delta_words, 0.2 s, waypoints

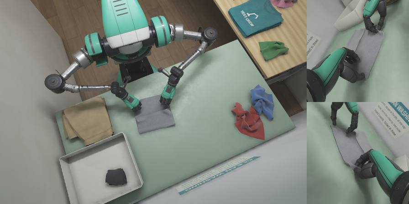R -137 1191 338, 8 100 -4, 83 -9 -55, 2, tips 16 44 122, 21 61 125, 4 60 125, -13 55 121, -27 57 109. L 50 1178 381, -5 100 -8, 45 9 89, 48, tips 15 -15 124, 21 -78 126, 4 -78 126, -13 -79 122, -27 -80 109. Base. Camera 1206, -2 96 29, 100 2 0

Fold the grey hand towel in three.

R left 1 down 2 near 1 tipaway 0 close 2t503526486i499480492m501491496r500500500l500500500 L away 1 tipaway 0 close 1t500500500i500500500m500500500r500499500l500500501 B500500500
